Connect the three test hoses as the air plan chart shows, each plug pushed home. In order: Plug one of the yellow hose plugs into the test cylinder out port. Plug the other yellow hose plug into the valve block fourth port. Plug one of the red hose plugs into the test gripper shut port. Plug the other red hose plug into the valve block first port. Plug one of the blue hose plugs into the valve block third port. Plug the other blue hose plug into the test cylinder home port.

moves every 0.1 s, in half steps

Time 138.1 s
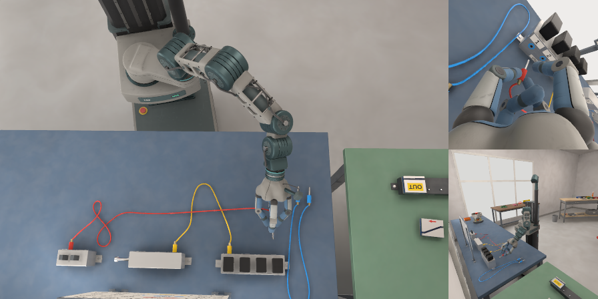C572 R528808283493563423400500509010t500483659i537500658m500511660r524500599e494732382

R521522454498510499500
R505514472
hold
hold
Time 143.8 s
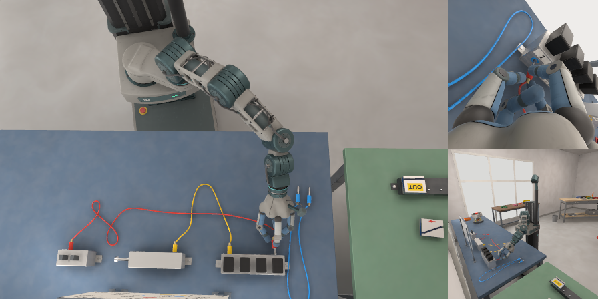C572 R529814272497562421400500503014t500491654i526500658m500523661r524500599e495741373

Rt500486502
Rt500499503
Rt500505503
Rt500507501
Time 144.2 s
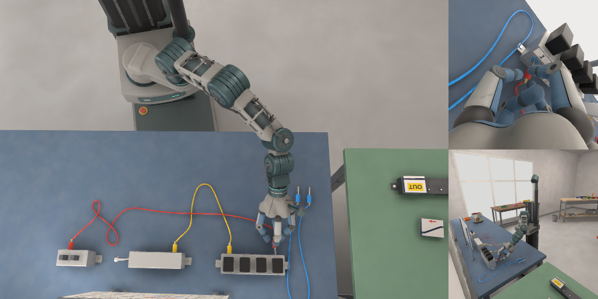C572 R529814273497562421400500503018t500487657i526500658m500524661r524500599e495741373

Rt500505500
R500494500
R501488498
hold
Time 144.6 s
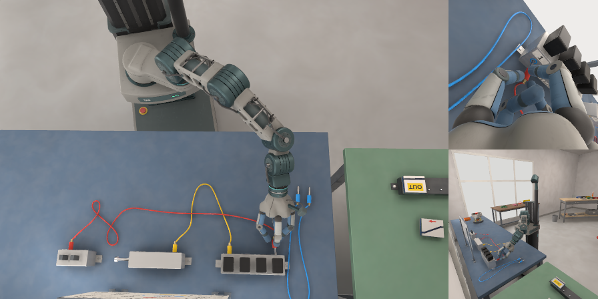C572 R530812272497562421400500503015t500491657i526500658m500524661r524500599e495741373

R499496497
R498500492
R497500486
R498500482
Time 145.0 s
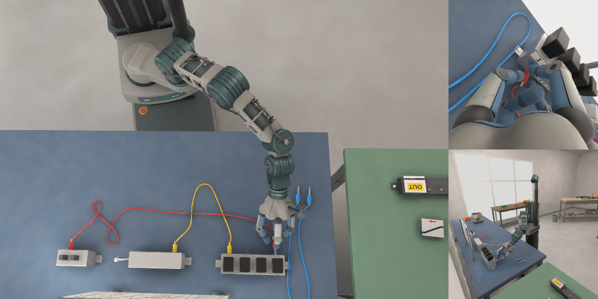C572 R529812270497562421400500504015t500491657i526500658m500524661r524500599e494742372

R500500483
hold
R499500497
hold
hold
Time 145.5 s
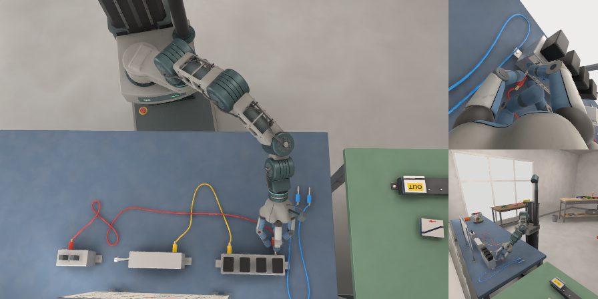C572 R529812269497562421400500503015t500491657i526500658m500524661r524500599e494743371

hold
hold
R498500499
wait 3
R500500507
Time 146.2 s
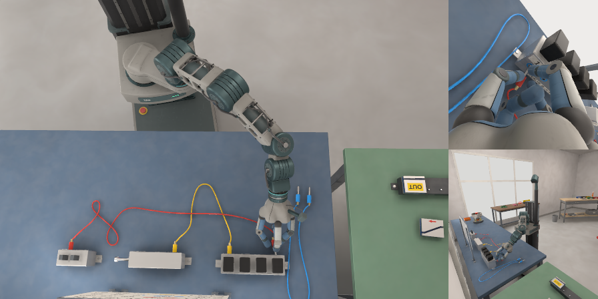C572 R529812268497562421400500503015t500491657i526500658m500524661r524500599e494743371

R499498512
R500498510
hold
hold
hold
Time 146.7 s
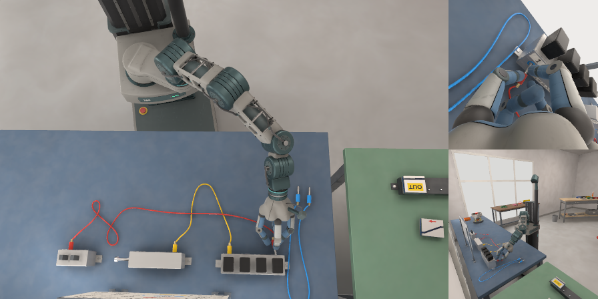C572 R529812270497562421400500503015t500491657i526500658m500524661r524500599e494742372

Rt500489500m500503497
Rm500498497
Rt500492500m500496498
hold
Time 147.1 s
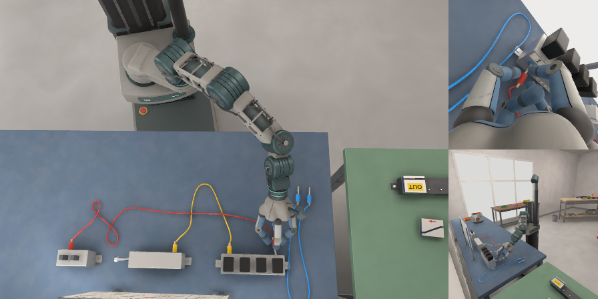C572 R529812270497562421400500503023t500480657i526500658m500522658r524500599e494742372

hold
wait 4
R500506510
R499510519
R500508514
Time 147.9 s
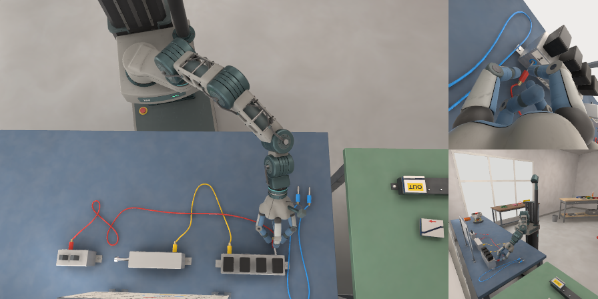C572 R529813271497562421400500503022t500480657i526500658m500521658r524500599e494741373

R499504504
hold
hold
hold
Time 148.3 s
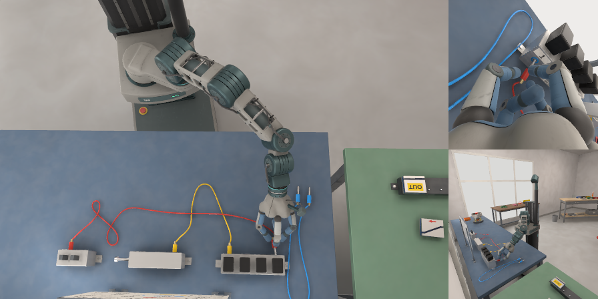C572 R529814273497562421400500503022t500480657i526500658m500521658r524500599e495741373

Ri513500500
hold
hold
hold
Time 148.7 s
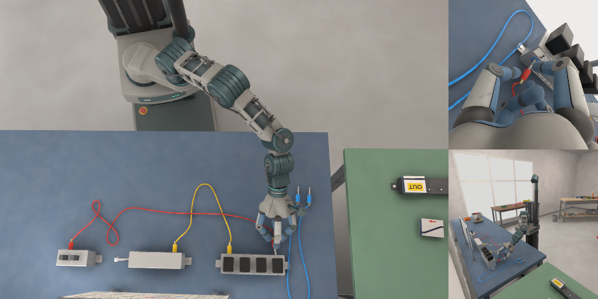C572 R529814273497562421400500503022t500480657i539500658m500521658r524500599e495741373

hold
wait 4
R493510503
R489520505
R491522503
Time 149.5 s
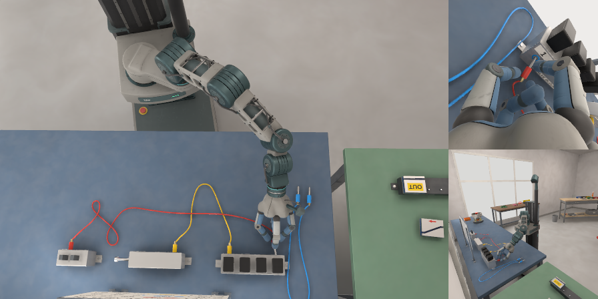C572 R528816273497562421400500503022t500480657i539500658m500521658r524500599e495741373

R496520499
hold
R498504499
hold
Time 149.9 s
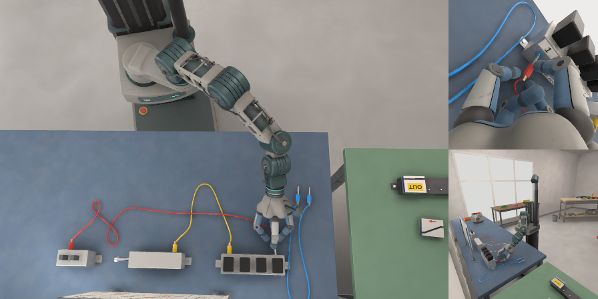C572 R528818273497562421400500503022t500480657i539500658m500521658r524500599e495742372

hold
Rt500503501m500498500
hold
Rm500498500
Rt500503500m500498500
Rt500503500m500498500
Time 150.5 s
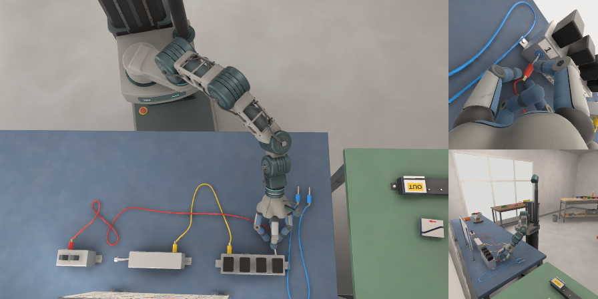C572 R528818273497562421400500503016t500484658i539500658m500518658r524500599e495742372

Rt500503500m500498500
Rt500504500m500498500
Rt500504499m500498500
Rt500504499m500498500
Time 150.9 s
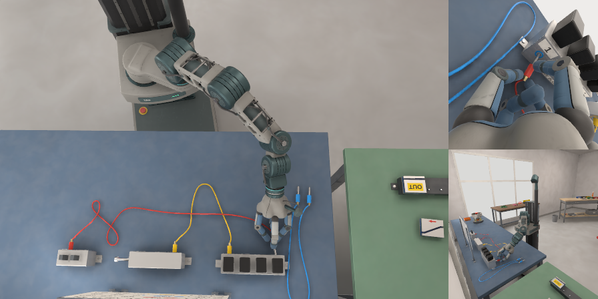C572 R528818273497562421400500503009t500488658i539500658m500516658r524500599e495742372

Rm500498500
Rm500498500
Rm500498500
Rm500498500
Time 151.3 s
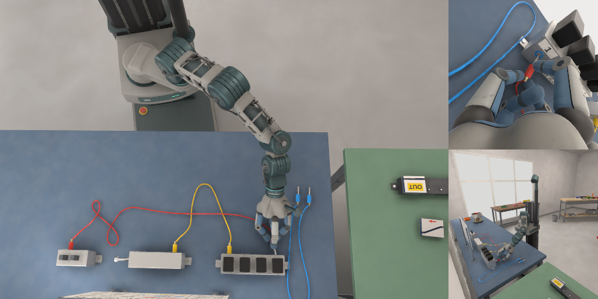C572 R528818273497562421400500503006t500490658i539500658m500515658r524500599e495742372

R500498500m500498500
R503492499m500498500
R504488501m500498500
R503486502m500498500
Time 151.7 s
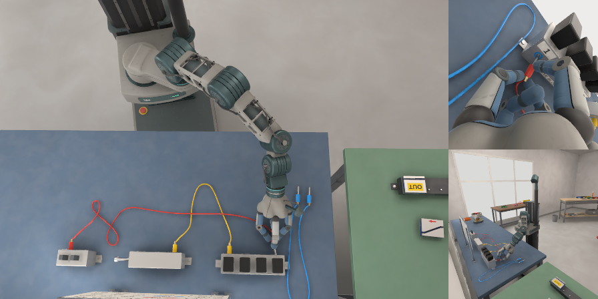C572 R528817273497562421400500503005t500490658i539500658m500514659r524500599e495742373

R503486499m500497500
R503486499m500496499
R502488497m500495498
R502488497m500494498
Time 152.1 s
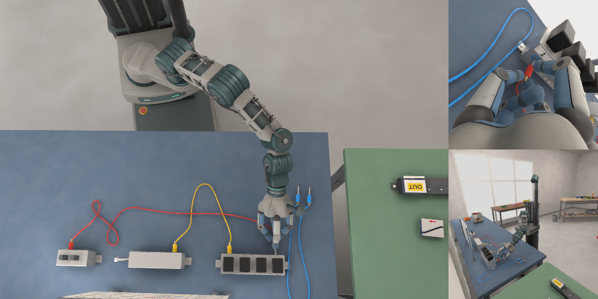C572 R529815273497562421400500503004t500490658i539500658m500513659r524500599e495741373

R502488497t500502499
R503490495t500503499m500495498
R503492492t500504498m500496498
hold
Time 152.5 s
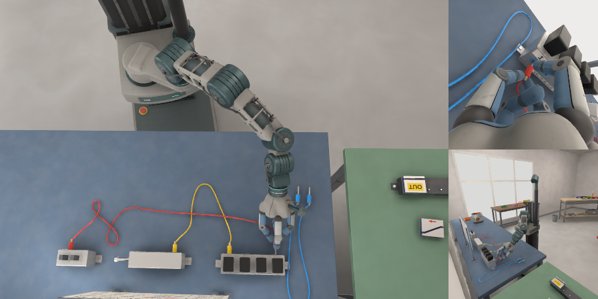C572 R530812272497562422400500503003t500490658i539500658m500512659r524500599e494741373

R496498495500500500500t500504498
R496498495
hold
hold
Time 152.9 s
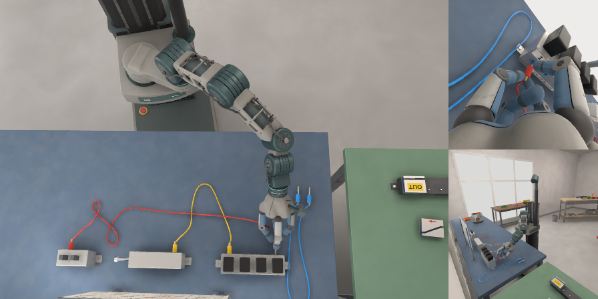C572 R529812272497562422400500503003t500491657i539500658m500512659r524500599e494741373

Rt500499500m500495497
Rm500493495
Rm500491494
Rm500490493
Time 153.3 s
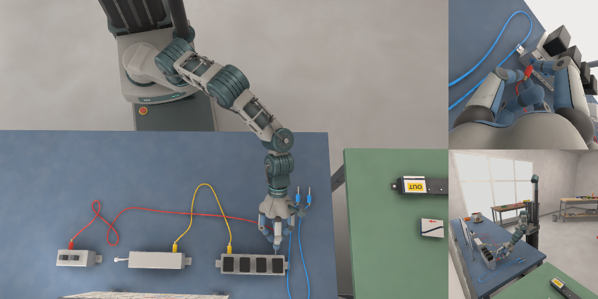C572 R529812272497562422400500503003t500489658i539500658m500511657r524500599e494741373

Rt500503500m500489493
R499498497t500505499m500489494
hold
Rt500503498i487500500m500500502
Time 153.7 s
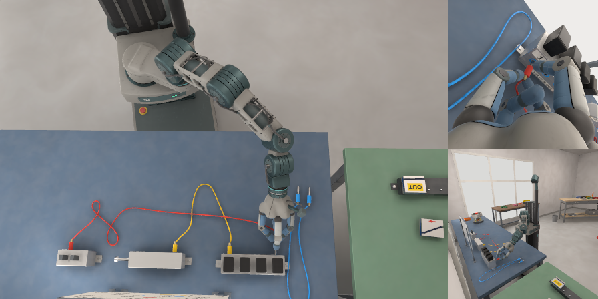C572 R529812272497562422400500503002t500489659i539500658m500510657r524500599e494741373

Rt500503497
Rt500504496m500499502
Rt500505496m500497501
Rt500506497m500496500
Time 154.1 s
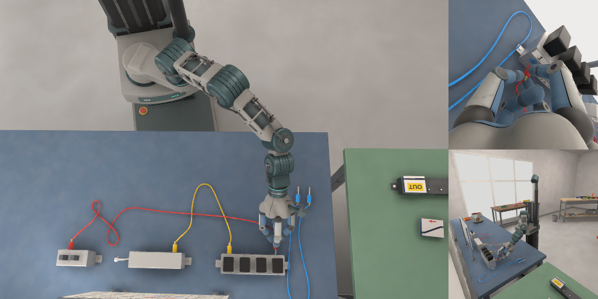C572 R529812272497562422400500503002t500490657i527500658m500511659r524500599e494741373

Rt500507498m500495497
hold
hold
hold
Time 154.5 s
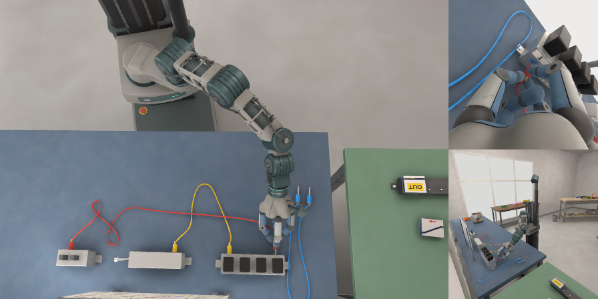C572 R529812272497562422400500503002t500492657i526500658m500512660r524500599e494741373

hold
hold
R499500497
hold
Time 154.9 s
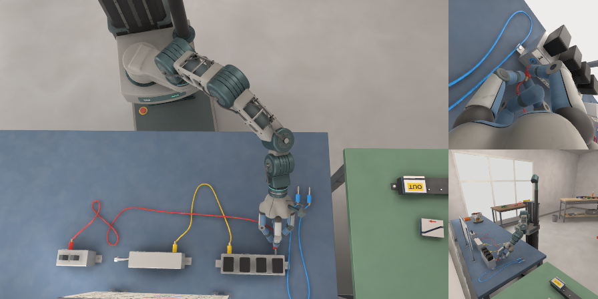C572 R529812272497562422400500503002t500492657i526500658m500513660r524500599e494741373

R499500497
hold
R497500491
R497500483
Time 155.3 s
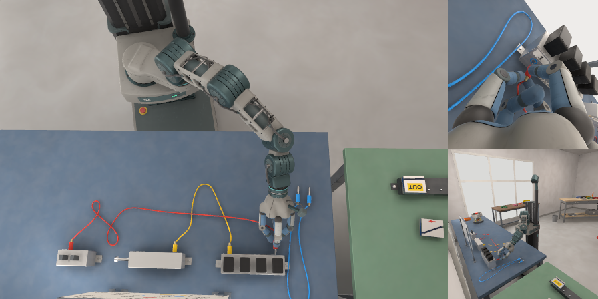C572 R530813272497562422400500503001t500492657i526500658m500512659r524500599e494741373

R497500479
R495498475
R495498479
Rt500498501m500497498
